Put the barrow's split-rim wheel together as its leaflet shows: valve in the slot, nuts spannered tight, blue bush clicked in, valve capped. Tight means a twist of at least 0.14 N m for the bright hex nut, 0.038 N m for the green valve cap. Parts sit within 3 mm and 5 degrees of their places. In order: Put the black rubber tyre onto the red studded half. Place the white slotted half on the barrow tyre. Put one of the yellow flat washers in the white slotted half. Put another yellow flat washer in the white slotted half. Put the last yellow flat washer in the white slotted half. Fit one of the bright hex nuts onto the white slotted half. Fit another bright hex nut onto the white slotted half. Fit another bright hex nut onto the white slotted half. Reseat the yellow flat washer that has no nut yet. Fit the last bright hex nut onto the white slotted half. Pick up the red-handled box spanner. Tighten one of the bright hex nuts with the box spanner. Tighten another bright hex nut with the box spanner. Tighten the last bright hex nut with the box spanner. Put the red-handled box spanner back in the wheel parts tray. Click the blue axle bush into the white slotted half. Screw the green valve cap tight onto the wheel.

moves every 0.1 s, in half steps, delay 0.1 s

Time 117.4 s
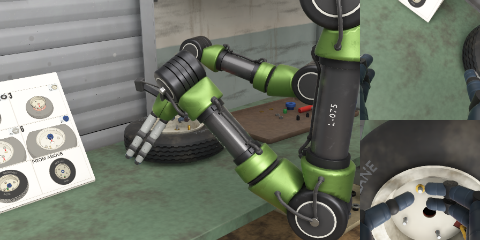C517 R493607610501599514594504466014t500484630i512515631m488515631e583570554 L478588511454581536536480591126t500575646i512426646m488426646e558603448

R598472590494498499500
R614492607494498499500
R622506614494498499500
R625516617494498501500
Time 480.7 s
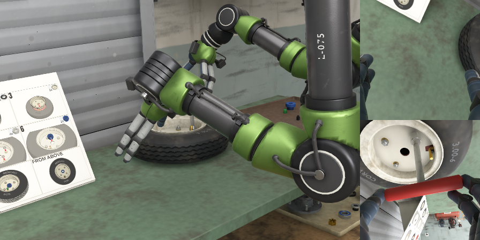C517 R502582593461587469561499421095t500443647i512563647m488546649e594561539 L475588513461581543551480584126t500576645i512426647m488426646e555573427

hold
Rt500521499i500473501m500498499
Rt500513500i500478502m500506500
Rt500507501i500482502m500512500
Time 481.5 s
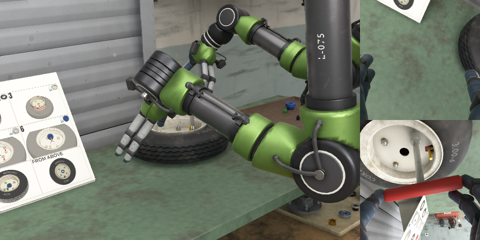C517 R502582592461587469561499421099t500440646i512563646m488551648e594561539 L475588513461581543551480584126t500576645i512426647m488426646e556573427

R502492500t500515501i500480502m500494500
R502482500t500525501i500474502m500486500
R502470500
R504450499500502500500t500522500i500476501
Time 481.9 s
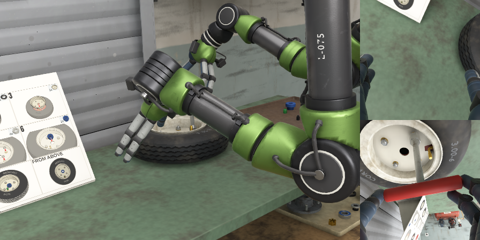C517 R502581593461587469561499421095t500442646i512563646m488545648e594560540 L475588513461581543551480584126t500576645i512426647m488426646e555573427

R507432503t500513501i500479502m500502500
R532426518498510492500t500508501i500482502m500507500
R573436546495524485500t500504501i500483502m500510500
R611454573493536477500t500503501i500485502m500509500
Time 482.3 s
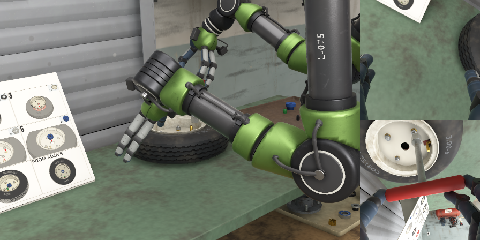C517 R504571594462587470559498419094t500443646i512565646m488545648e592559541 L475588513461581543551480583126t500576645i512426647m488426646e555573427

R635474588492544473500t500502500i500487502m500507499
R646486594494548471500
R649494596494550471500t500507501i500483502m500500499
R649500596494552471500t500514501i500481502m500495500
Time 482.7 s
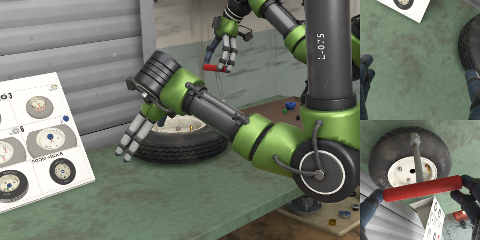C517 R525567608467591474537488408100t500440645i512562646m488552647e595558547 L475588513461581543551480583126t500576645i512426647m488426646e555573427

R649504596496552472500
R649508596496552472500t500513501i500484501
R651512597498552472500t500509501i500486501m500501500
R651514597499552474500t500506501i500487502m500504500
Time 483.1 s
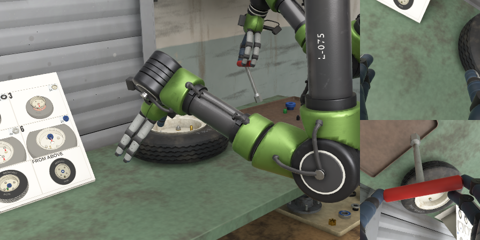C517 R548568624474595480508482402097t500441645i512563646m488548647e601557553 L475588513461581543551480583126t500576645i512426647m488426646e556573427

R649516596501552475500t500504501i500488502m500505500
R649520596503552475500t500503501i500489502m500505500
R648524594503554477500i500490502
R646528594505554476500t500506501i500487502m500501500
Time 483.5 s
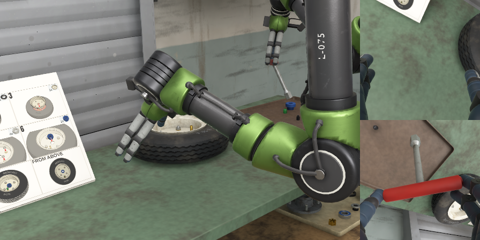C517 R572571640482597486477482404101t500440645i512562646m488553648e606554559 L475588513461581543551480583126t500576645i512426647m488426646e555573427

R646534594506554478500t500511501i500485502m500496500
R644540593506554478500t500517501i500480501m500492500
R642548593508554480500t500520501i500478501m500490500
R634556586508554480500t500516501i500481501m500494500
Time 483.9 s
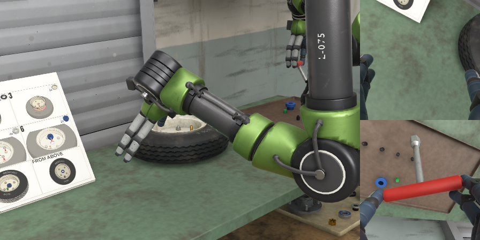C517 R595577655490599492448488415097t500441645i512562646m488549647e612551566 L475588513461581543551480583126t500576645i512426647m488426646e555573427

R622566577510550481500t500510501i500483502m500501500
R599570561509542486500t500506501i500485502m500506500
R567568539508530490500t500504501i500487502m500507500
R537552521507520492500t500503501i500488502m500507500
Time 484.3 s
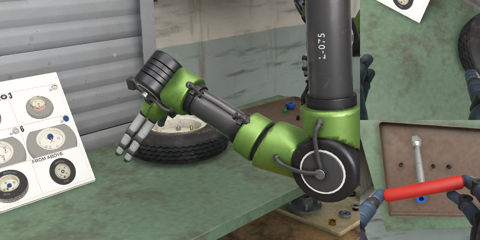C517 R613587668498600498427497432097t500442645i512563645m488548648e616546572 L475588513461581543551480584126t500576645i512426647m488426646e555573427

R516532507t500503501i500489502
hold
Rt500507501i500486502m500499500
Rt500513501i500483502m500495500
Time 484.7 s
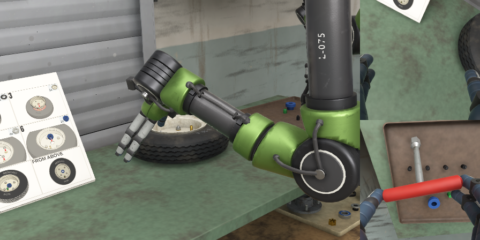C517 R617593670500600500422500437101t500439645i512562646m488553648e617545574 L475588513461581543551480584126t500576645i512426647m488426646e556573427

Rt500520501i500478501m500489500
hold
R502502500t500515501i500481501m500496500
R503508505500500502500t500509501i500483502m500503500
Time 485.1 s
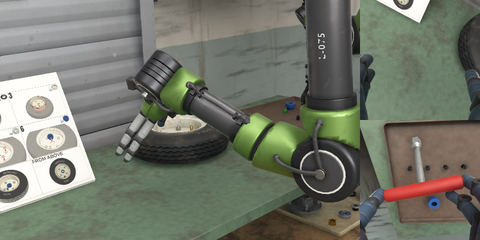C517 R617593670500600500422500437094t500442645i512563645m488544648e617545573 L475588513461581543551480584126t500576645i512426647m488426646e556573427

R493518516503500505500t500506501i500485502m500507500
R479526525508500509500t500504501i500487502m500508500
R468534531512500510500t500503501i500488502m500507500
R465542530513500512500t500503501i500489502
